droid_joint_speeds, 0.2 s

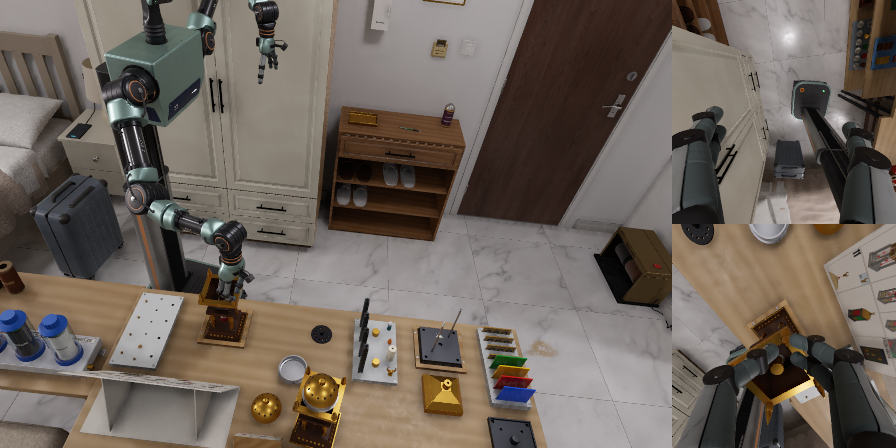R joints 27 37 68 30 -98 96, 518 -526 261, -1 -3 -100, -33 -94 3, 12, tips 0 -15 145, 12 14 146, -12 14 146. L joints 14 125 138 -55 76 -51, 314 326 581, 0 0 -100, 0 -100 0, 126, tips 0 75 145, 12 -74 147, -12 -74 147. Torso joints 943. Base. Camera 938 -1327 1377, -12 73 -67, 97 24 9

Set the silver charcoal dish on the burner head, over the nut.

[-0.07, 0.22, 0.37, 0.25, -0.29, 0.14, 0.89, 0.000, 0.000, 0.000, 0.000, 0.006, 0.000, 0.000, 0.000, 0.000, 0.00, 0.01, 0.00, 0.01, -0.01, 0.00, 0.00, 0.000, 0.000, 0.000, 0.000, 0.000, 0.000, 0.000, 0.000, 0.000, 0.000, 0.000, 0.000, 0.00]
